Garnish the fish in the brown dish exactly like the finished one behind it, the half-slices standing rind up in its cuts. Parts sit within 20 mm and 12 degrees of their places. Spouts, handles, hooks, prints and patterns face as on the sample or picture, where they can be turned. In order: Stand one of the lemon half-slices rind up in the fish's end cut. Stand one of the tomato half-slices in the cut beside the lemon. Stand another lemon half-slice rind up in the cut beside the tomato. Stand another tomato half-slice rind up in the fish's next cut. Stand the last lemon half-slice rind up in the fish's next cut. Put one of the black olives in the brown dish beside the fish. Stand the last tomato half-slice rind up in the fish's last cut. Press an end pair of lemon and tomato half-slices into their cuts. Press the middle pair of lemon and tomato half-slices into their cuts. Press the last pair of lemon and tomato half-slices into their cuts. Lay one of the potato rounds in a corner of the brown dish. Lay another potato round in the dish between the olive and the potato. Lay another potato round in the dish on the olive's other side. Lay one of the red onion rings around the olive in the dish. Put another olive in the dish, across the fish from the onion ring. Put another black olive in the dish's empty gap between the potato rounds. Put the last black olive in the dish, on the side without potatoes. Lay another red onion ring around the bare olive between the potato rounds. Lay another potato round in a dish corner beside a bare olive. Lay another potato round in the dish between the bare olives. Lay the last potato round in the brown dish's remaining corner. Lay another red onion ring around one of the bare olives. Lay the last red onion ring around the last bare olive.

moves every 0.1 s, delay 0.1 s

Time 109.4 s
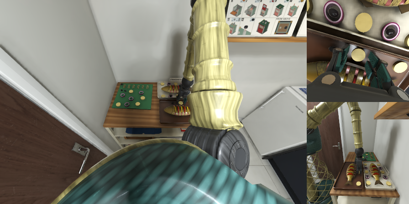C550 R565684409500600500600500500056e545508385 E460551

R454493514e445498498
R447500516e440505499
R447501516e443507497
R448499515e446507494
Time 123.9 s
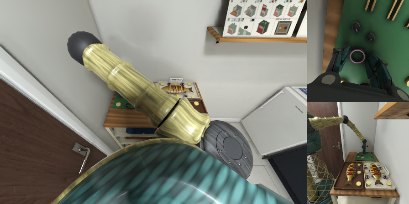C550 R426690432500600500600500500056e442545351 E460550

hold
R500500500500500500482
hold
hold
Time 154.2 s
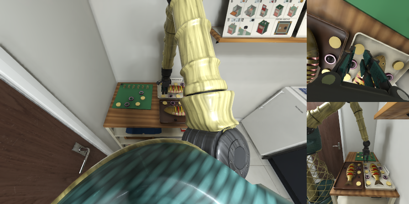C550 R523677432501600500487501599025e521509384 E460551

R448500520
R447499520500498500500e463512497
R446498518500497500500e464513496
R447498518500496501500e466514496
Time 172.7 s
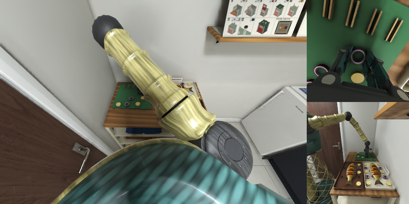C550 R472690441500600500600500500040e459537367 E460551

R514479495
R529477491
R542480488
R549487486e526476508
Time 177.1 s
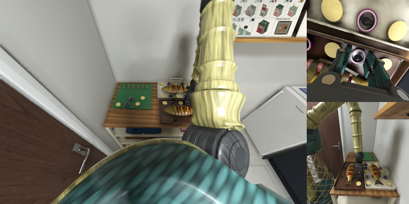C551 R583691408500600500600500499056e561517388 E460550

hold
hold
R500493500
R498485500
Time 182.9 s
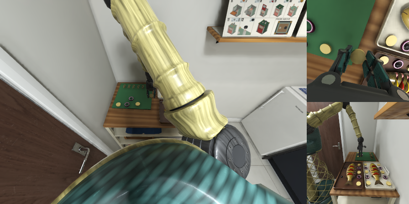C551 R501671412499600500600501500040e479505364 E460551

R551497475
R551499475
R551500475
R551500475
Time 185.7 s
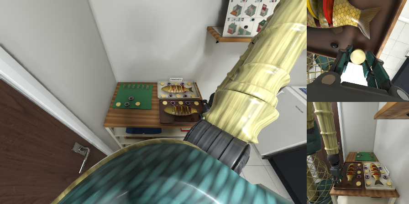C550 R604684363500600500600500500040e612506360 E460551

R500503500
R500507501
R500512501
R500514501
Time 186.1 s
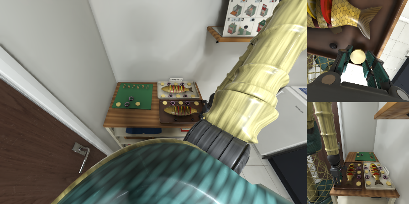C550 R604686364500600500600500500040e613508360 E460551

R500512499
R500507499
hold
hold
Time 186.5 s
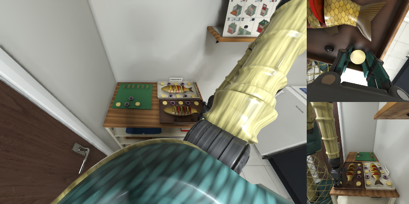C551 R604691363500600500600500500041e615513361 E460550

hold
hold
R500500499500500500515
R500500500
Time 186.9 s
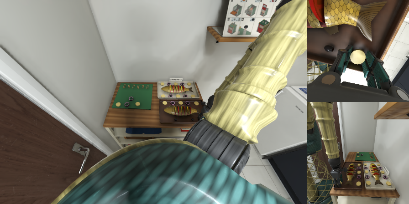C550 R604691364500600500600500500040e616514361 E460551

hold
hold
hold
hold
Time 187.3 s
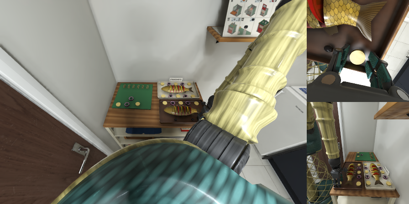C551 R604691364500600500600500500056e615514361 E460550

R499492499
R498484500
R491472502
R482464504
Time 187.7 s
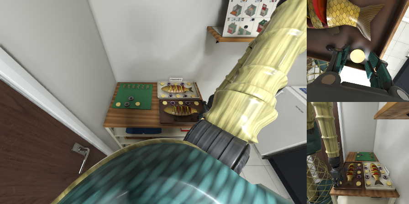C551 R603687364500600500600500500056e610507361 E460550

R469465508
R457471510
R451479513
R449485514
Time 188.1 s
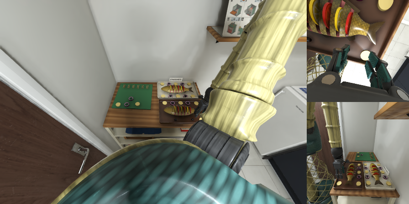C551 R589673367500600500600500500056e590494363 E460550

R449490515
R449494516
R448497517
R447497516
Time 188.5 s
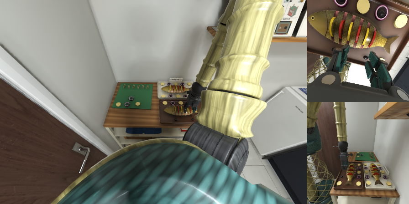C551 R567669374501600500600499500056e567491370 E460551

R447497515
R447498515
R448499516
R449500517
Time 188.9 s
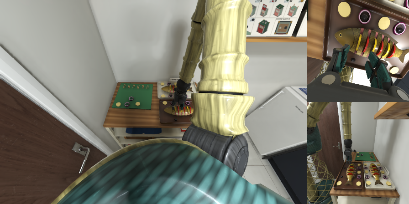C550 R544669381501600499600499500056e541491373 E460551

R448499517
R447499516e431503491
R447499515e427505486
R448499515e427507481
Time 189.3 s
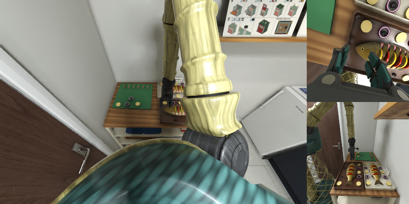C550 R522669387501600499600499500056e509493369 E460550

R448499515e429510478
R448501516e434513476
R448503516e441516476
R448504516e446518476
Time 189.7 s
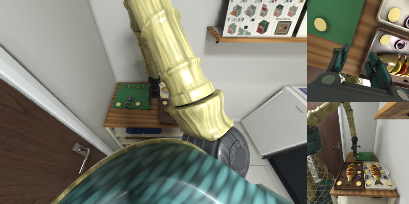C550 R499670394501600499600499500056e478499358 E460550

R449506515e452520478
R450510515e458523481
R453517514501500501500e465527487
R459522513
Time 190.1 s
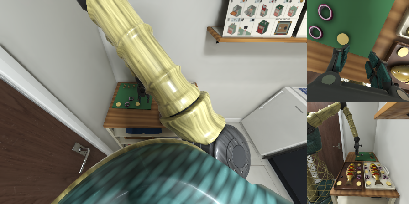C550 R480673400501600499600499500056e462507350 E460550

R471524509
R484522505
R494516502
R499509501
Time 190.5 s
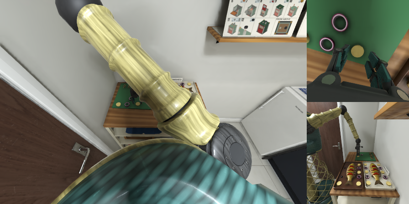C550 R466683404500600500600500500056e453519350 E460551

R500504501
R500502500
hold
hold
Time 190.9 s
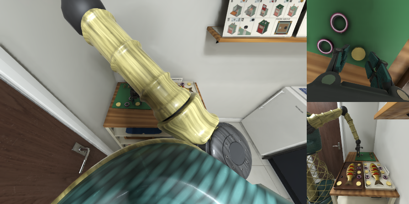C550 R466685404500600500600500500056e453520351 E460551

hold
hold
R501503500
R501506500
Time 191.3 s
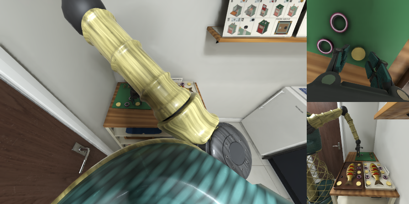C550 R466685404500600500600500500056e454520352 E460551

R501509500
R501509501
R500508500e499507503
R500505499
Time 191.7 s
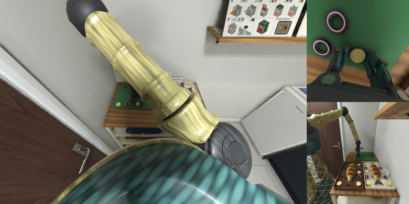C550 R467689404500600500600500500056e454523354 E460550

R500502499
hold
hold
R500500499500500500483
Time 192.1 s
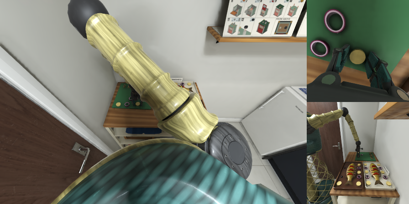C550 R467690404500600500600500500056e454523354 E460551

hold
hold
hold
hold
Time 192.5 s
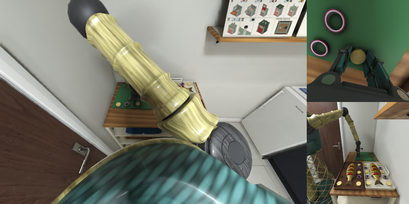C550 R467690404500600500600500500041e454523354 E460551

hold
R500493500
R501484500
R505471497
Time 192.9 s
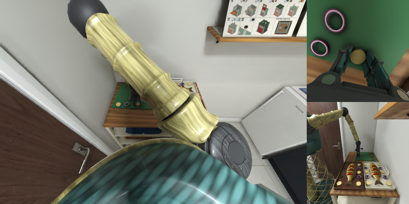C551 R467688404500600500600500500040e454521353 E460551

R512462494e504470483
R526463490
R538471484
R546482481
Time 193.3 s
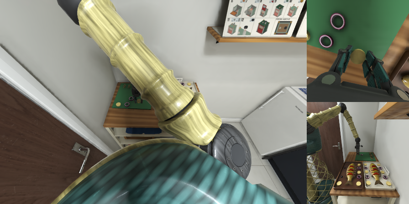C550 R475674401500600501600500500040e462506350 E460550

R550490480e543475518
R551496479
R551499478
R550500479
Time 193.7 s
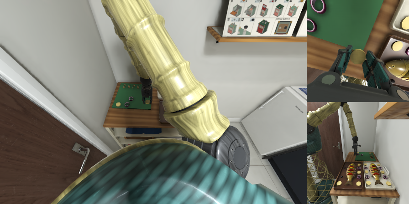C550 R496670392499600501600501500040e486496361 E460550

R550500480
R548500481
R547500480
R547500479
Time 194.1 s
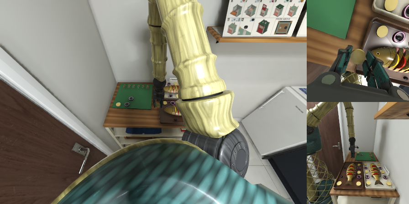C551 R517670384499600500600501500040e522492372 E460550

R549500479e579501507
R551500479e577502502
R551500478e573503496
R550502478e569505493
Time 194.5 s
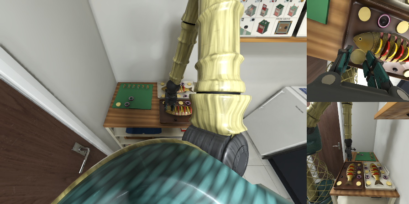C551 R538670375499600500600501500040e558493373 E460551

R550505479e564509490
R547512480e562516492
R543520482e559524494
R533524487e548528499
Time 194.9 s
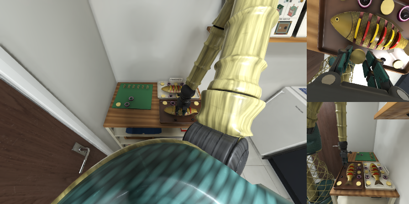C550 R559674366499600500600501500040e587500370 E460550

R520525493e534529504
R508519497e520523506
R502512499e509515505
R500505499e503507503
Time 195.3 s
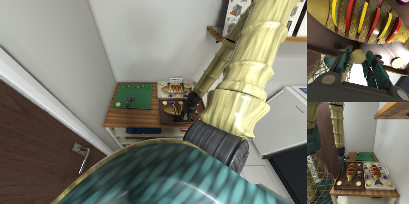C551 R566683363499600500600501500040e598510371 E460550

R500502499500500499500e501504501
Re501502500
hold
hold
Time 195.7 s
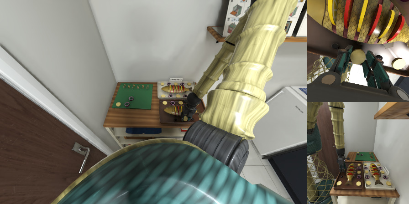C550 R567684363500600500600500500040e599511372 E460551

hold
R499503499
R499508499
R500513500
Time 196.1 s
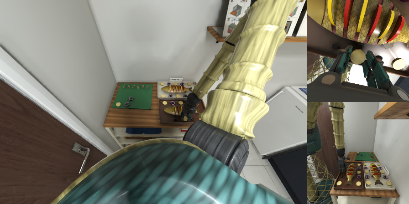C550 R567685363500600500600500500040e600513373 E460551

R500514501
R499511500
R499507499
hold
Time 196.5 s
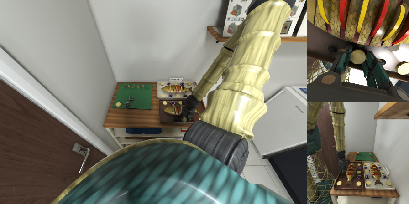C551 R566691363500600500600500500040e602519374 E460550

hold
hold
hold
R500500500500500500516
hold
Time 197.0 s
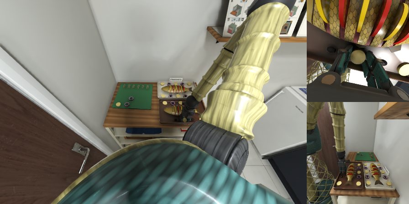C551 R567691363500600500600500500040e602519374 E460551

hold
hold
hold
hold
R499492499
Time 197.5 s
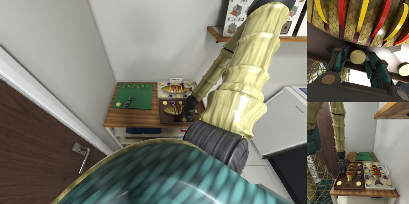C550 R567691363500600500600500500056e602519374 E460551

R499483499
R499470499e482465489
R497460499e472453485
R489454502e456446484
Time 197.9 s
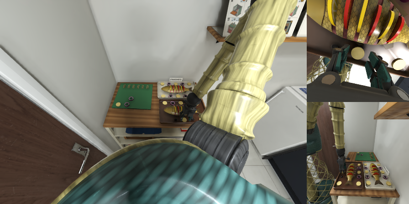C551 R566680363500600500600500500056e595505369 E460551

R479455504e441447487
R465467509e435462496
R454482512e435479505
R449493515e438491510
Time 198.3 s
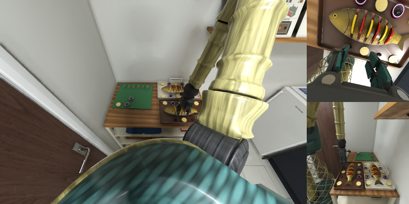C550 R553665367500600500600500500056e569488368 E460550

R448498515e439497510
R447500514
R447500514
R447499515
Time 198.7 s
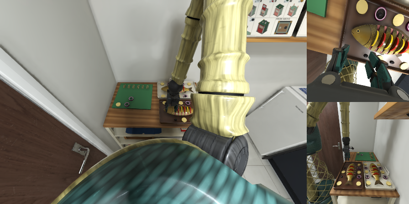C551 R533665372501600500600499500056e547487370 E460550

R447499515
R447500515
R448500514e423505479
R450500513e427507474
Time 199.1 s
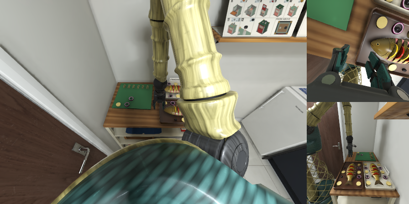C550 R508665379501600500600499500056e502488362 E460551

R450499513e428510469
R449499514e432513466
R447499515e438515465
R447500515e445518466
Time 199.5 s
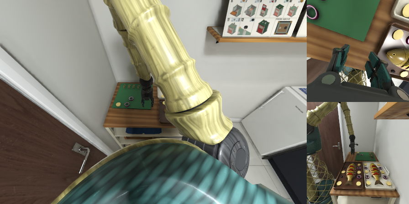C550 R486665385501600500600499500056e470494347 E460551

R448500515e452518467
R449500514e463516474
R448499514e480510486
R448500514e492506496
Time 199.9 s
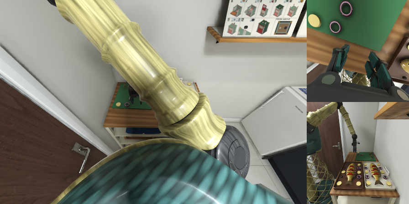C550 R466665390501600500600499500056e455500336 E460550

R448500515e497505500
R448499514e497506503
R448499514e498507506
R449504514e495513508
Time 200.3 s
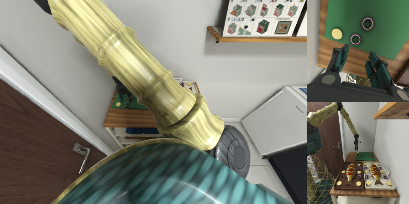C550 R441665397501600500600499500056e451505335 E460550

R451512513500500502500e494519511
R460524511e491527514
R472536508e488535515
R485537504e490532514
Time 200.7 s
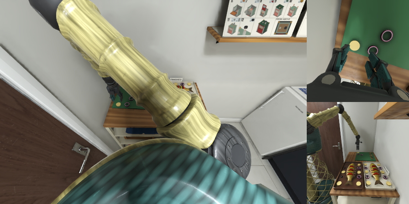C550 R423675402500600499600500500056e446516339 E460550

R494531502e495524512
R499520501e498515509
R501512500e499509505
R500506500e500504503
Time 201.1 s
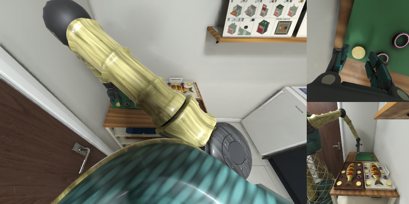C550 R421685403500600500600500500056e444524343 E460550

R500504499e501502502
Re501500501
hold
hold
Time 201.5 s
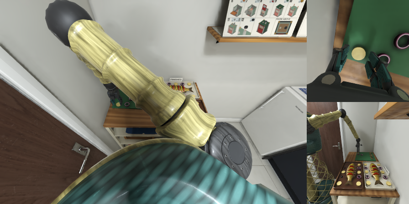C550 R421685402500600500600500500056e444525343 E460551

hold
R501503500
R501506501
R501509501
R500509501
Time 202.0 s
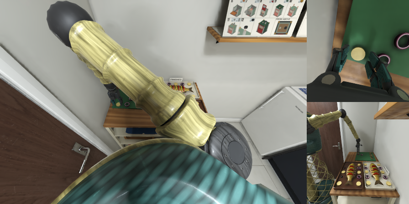C550 R422687403500600500600500500056e444527345 E460551

R500508500
R500505500
hold
hold
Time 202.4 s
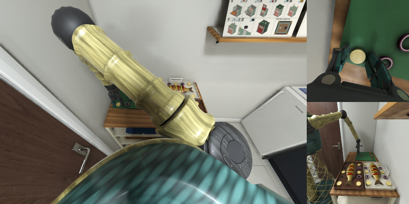C550 R422690403500600500600500500056e444529346 E460551

hold
R500500499500500500483
hold
hold
hold
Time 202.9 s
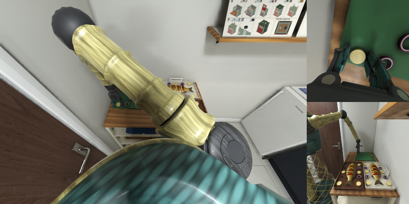C550 R422690403500600500600500500042e444529346 E460551

hold
hold
R500493500
R501485499
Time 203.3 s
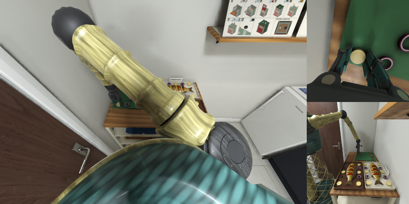C550 R422690403500600500600500500041e444528346 E460551

R510477496
R521475492
R535482487
R546492483500500499500
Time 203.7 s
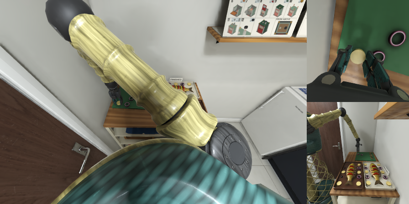C550 R428681401499600500600501500041e450517345 E460551

R551498482
R550499481
R550500481
R550500481
